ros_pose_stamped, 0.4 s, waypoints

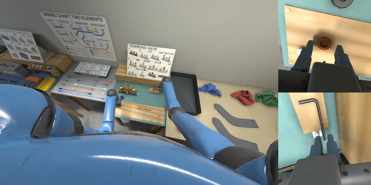R 650 -123 43, 24 0 -97, 97 0 24, 14. L 397 284 35, 0 0 -100, 1 -100 0, 48. Base. Head 11 60. Camera 97 13 882, 49 9 -87, 19 -98 0
right_pose: {position: {x: 0.6501, y: -0.1230, z: 0.0434}, orientation: {x: 0.702, y: 0.702, z: 0.086, w: 0.083}}
right_gripper: {position: 0.0137}
left_pose: {position: {x: 0.3966, y: 0.2837, z: 0.0348}, orientation: {x: -1.000, y: -0.003, z: 0.002, w: 0.000}}
left_gripper: {position: 0.0481}
base: {forward: 0.0000, left: 0.0000, turn_left: 0.000}
head: {pan: 0.188, tilt: 1.050}

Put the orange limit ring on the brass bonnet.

right_pose: {position: {x: 0.6305, y: -0.1268, z: 0.1234}, orientation: {x: 0.765, y: 0.635, z: 0.084, w: 0.068}}
left_pose: {position: {x: 0.3969, y: 0.2836, z: 0.0345}, orientation: {x: -1.000, y: -0.003, z: 0.002, w: 0.000}}
base: {forward: -0.0001, left: -0.0001, turn_left: 0.000}
head: {pan: 0.187, tilt: 1.050}
